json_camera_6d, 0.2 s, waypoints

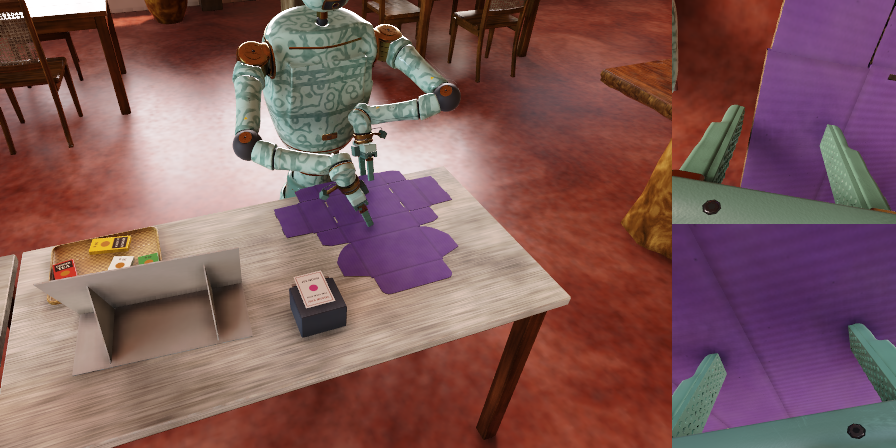R 87 -35 1627, 36 63 69, -35 -59 73, 95. L 111 -174 1803, 11 93 35, 34 29 -89, 59. Base. Camera 1020, 1 -77 -63
{"right": {"position": [0.087, -0.035, 1.627], "rotation": [-0.865, 0.502, -0.013, -0.353, -0.591, 0.725], "gripper": 0.095}, "left": {"position": [0.111, -0.174, 1.803], "rotation": [0.934, -0.216, 0.285, 0.340, 0.294, -0.893], "gripper": 0.059}, "base": [0.000, 0.000, 0.000]}

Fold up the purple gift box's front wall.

{"right": {"position": [0.087, -0.033, 1.629], "rotation": [-0.865, 0.501, -0.014, -0.353, -0.588, 0.728], "gripper": 0.095}, "left": {"position": [0.114, -0.171, 1.795], "rotation": [0.934, -0.214, 0.286, 0.340, 0.292, -0.894], "gripper": 0.059}, "base": [0.000, 0.000, 0.000]}
